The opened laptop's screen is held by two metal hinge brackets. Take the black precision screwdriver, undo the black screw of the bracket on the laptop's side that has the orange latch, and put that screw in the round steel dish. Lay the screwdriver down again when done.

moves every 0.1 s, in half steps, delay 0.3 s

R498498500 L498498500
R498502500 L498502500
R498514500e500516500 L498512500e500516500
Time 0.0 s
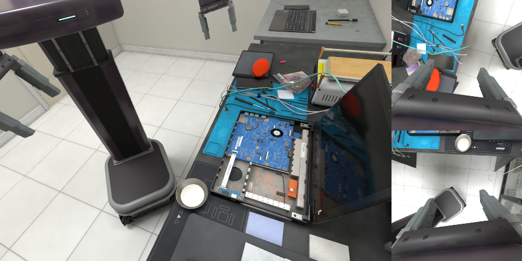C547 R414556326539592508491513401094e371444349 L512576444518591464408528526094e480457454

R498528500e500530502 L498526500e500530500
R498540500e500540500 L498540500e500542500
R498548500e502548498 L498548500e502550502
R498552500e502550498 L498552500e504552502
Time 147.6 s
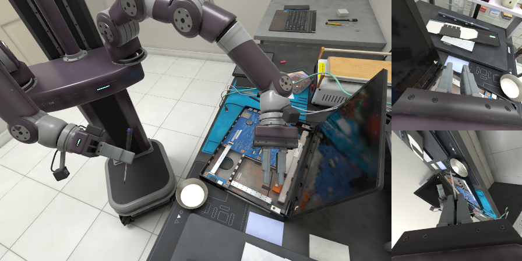C547 R446597324587549489466574558009e370511357 L531609309486554417401501517020e490537387

R496498502 L505522488
L507528481
L507528481
L507526483
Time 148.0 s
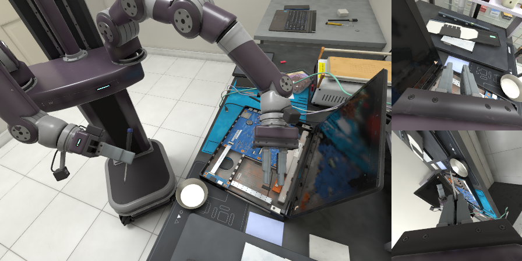C547 R446597324587549489466574558009e370511357 L532610309486554417401501517020e491541386

L505520486
L503516488
L503512492
L502506496
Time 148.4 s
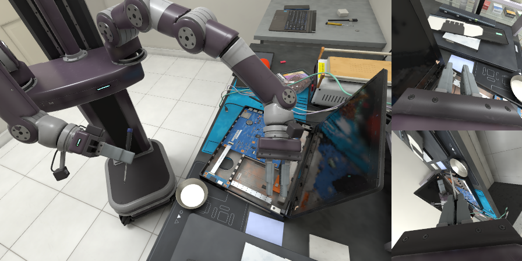C547 R446597324587549489466574558009e370511358 L534617305486554417402500517020e492550384

hold
hold
hold
hold
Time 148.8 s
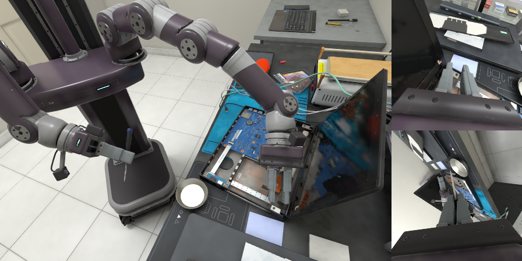C547 R446597324587549489466574558009e370511357 L535619303486554417402501517020e492553384

L498498502500500500489
hold
hold
L496496500
L496498500
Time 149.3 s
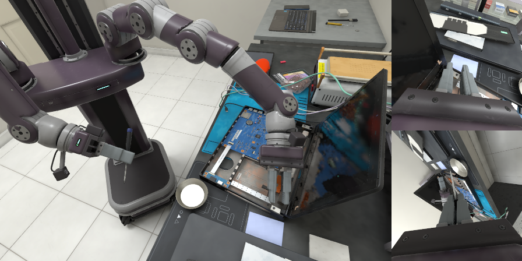C547 R446597324587549489466574558009e370511357 L535620303486554417401501517008e492553384

L494504498
L492510497
L492512497
L494512496
L496512494
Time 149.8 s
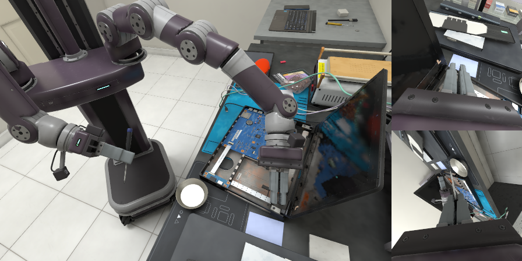C547 R446597324587549489466574558009e370511357 L534621302486554417401501517008e492554383

L496510494
L494510496
L496506498
hold
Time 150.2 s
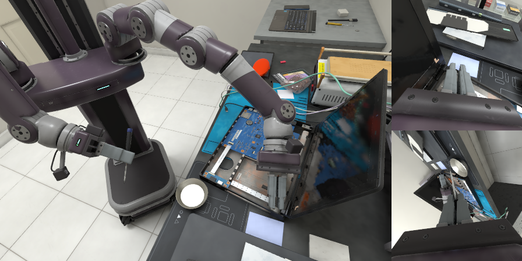C547 R446597324587549489466574558009e370511357 L533624301486554417401500517008e492558382

hold
L496502500500500500492
hold
L498504498
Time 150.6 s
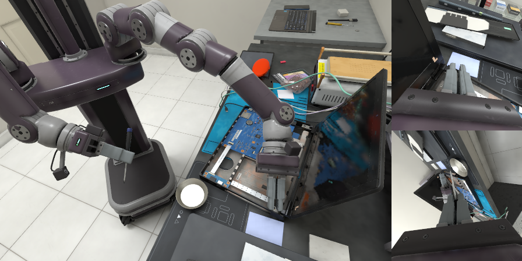C547 R446597324587549489466574558009e371511357 L533625301486554417401501517008e492559382

hold
L496504500
hold
hold
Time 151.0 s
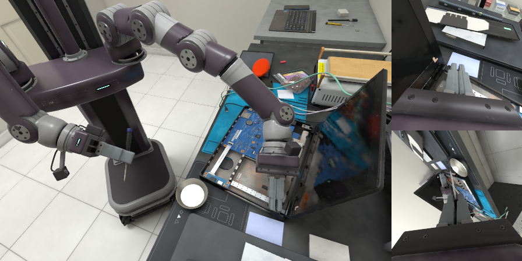C547 R446597324587549489466574558009e371511357 L533625301486554417402501517004e492559382

L498500500
L498496502
L498492502
L498488500
L498484500
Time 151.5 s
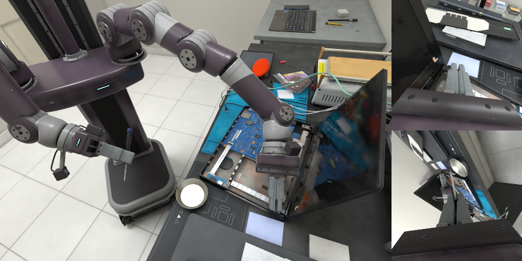C547 R446597324587549489466574558009e371511357 L533625301486554417402501517004e492559382

L494482502
L487468509
L473458514502500500500
L447456520506498500500
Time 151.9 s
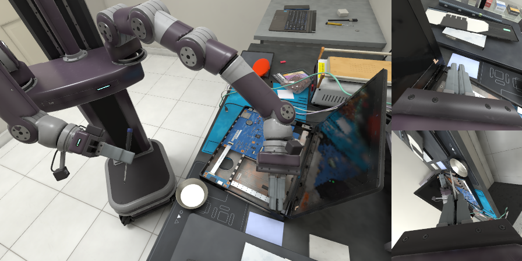C547 R446597324587549489466574558009e370511357 L533623301486554417401501517004e492556382

L419464522512494499500
L401480521516492499500
L395494521518492501500
L395502521520490501500
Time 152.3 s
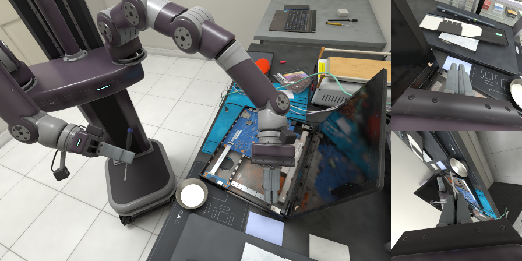C547 R446597324587549489466574558009e370511357 L526615304488556418401501515004e486537383

L397502521520490501500
L405500519518492501500
L413500516516492499500
L425504515514492499500
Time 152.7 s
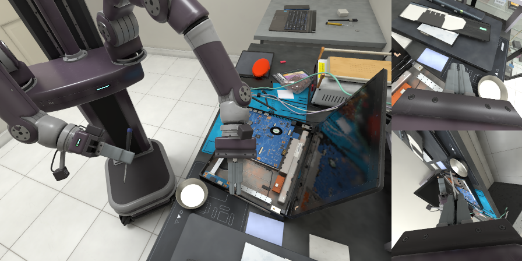C547 R446597324587549489466574558009e371511357 L504614308495566425400500507004e472521383

L435508514512494499500
L451516509510496501500
L464522506
L482524503502498500500
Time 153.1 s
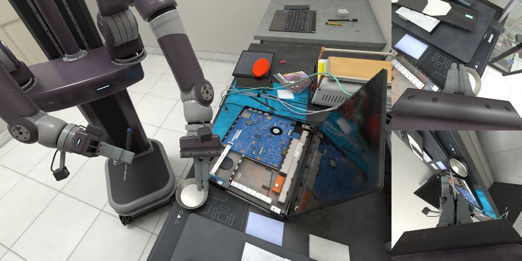C547 R446597324587549489466574558009e371511357 L489614311500573432400501501004e462516383

L494520502
L498512502
hold
hold
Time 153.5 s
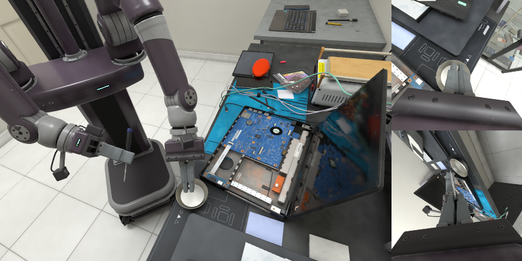C547 R446597324587549489466574558009e371511357 L481619312502576435400501498004e458518382

hold
L500514502
L500530504
L500532502
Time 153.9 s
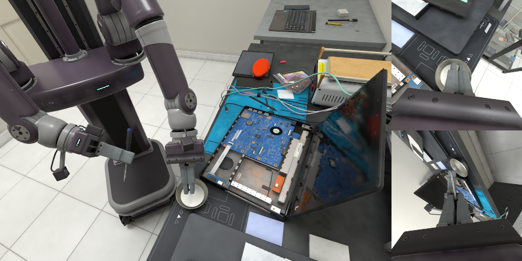C547 R446597324587549489466574558009e371511357 L481620312502576435400501498004e458518382

L500526502
L498520502
L498514502
L500506500
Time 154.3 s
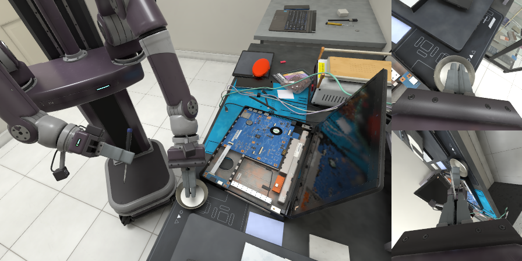C547 R446597324587549489466574558009e371511357 L481627312502576435400501498004e459524380

hold
hold
L498502502502500500512
L498498502502500500514
